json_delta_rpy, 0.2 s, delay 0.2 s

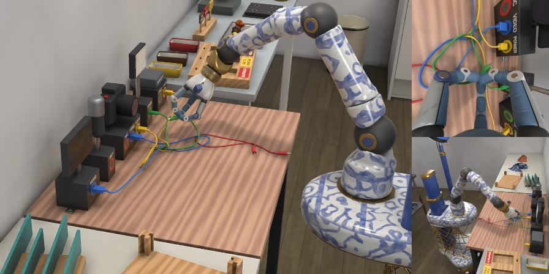R 632 -93 71, 51 35 -79, 80 -54 27, 0, tips 0 -9 133, 5 3 130, -8 6 134. Base. Camera 135 1695 989, 20 -86 -47, -97 -24 3

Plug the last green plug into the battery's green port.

{"arm": {"position": {"x": 7.3, "y": -35.0, "z": 1.1}, "rotation": {"roll": 0.1, "pitch": 0.1, "yaw": -8.4}}}
